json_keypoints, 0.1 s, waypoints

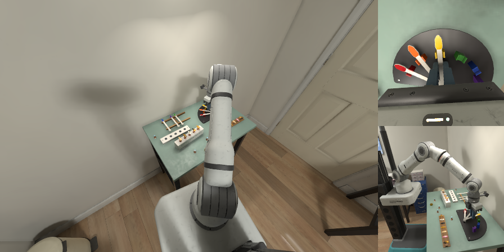R 642 -320 35, 0 0 -100, 44 -90 0, 9. Camera -5 120 706, 60 -25 -76, -39 -92 0
{"arm": {"points": [641.8, -320.2, 155.4, 635.7, -306.7, 35.5, 648.4, -332.8, 35.4]}}

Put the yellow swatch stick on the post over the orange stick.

{"arm": {"points": [642.0, -320.2, 154.2, 633.7, -302.8, 34.3, 650.2, -336.8, 34.1]}}
